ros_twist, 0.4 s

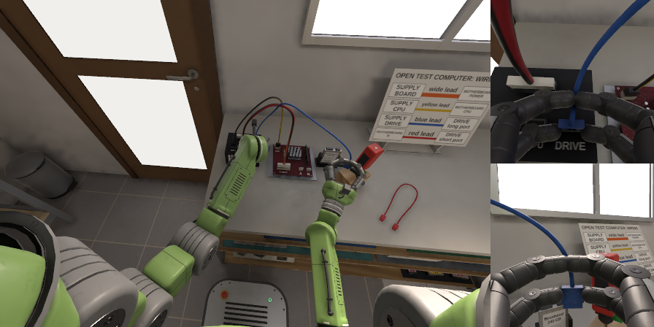R 509 -296 1067, 88 -39 26, -41 -91 -1, 0, tips 19 -9 129, 18 0 130, -18 17 130, -18 -18 130. L 662 21 959, 72 0 -69, 1 -100 0, 0, tips 18 9 130, 18 -5 132, -18 -19 129, -18 17 129. Base. Camera 99 7 1589, 58 5 -81, 9 -100 0

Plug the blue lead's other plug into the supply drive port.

right_twist: {linear: {x: -0.001, y: 0.001, z: 0.000}, angular: {x: 0.00, y: 0.00, z: 0.00}}
right_gripper: {position: 0.000}
right_thumb: {thumb_x: 0.000, thumb_y: 0.000, thumb_z: 0.000}
right_index: {index_x: 0.000, index_y: 0.000, index_z: 0.000}
right_middle: {middle_x: 0.000, middle_y: 0.000, middle_z: 0.000}
right_ring: {ring_x: 0.000, ring_y: 0.000, ring_z: 0.000}
left_twist: {linear: {x: -0.001, y: 0.002, z: -0.007}, angular: {x: 0.00, y: 0.00, z: 0.00}}
left_gripper: {position: 0.000}
left_thumb: {thumb_x: 0.000, thumb_y: 0.000, thumb_z: 0.000}
left_index: {index_x: 0.000, index_y: 0.000, index_z: 0.000}
left_middle: {middle_x: 0.000, middle_y: 0.000, middle_z: 0.000}
left_ring: {ring_x: 0.000, ring_y: 0.000, ring_z: 0.000}
cmd_vel: {linear: {x: 0.000, y: 0.000}, angular: {z: 0.000}}
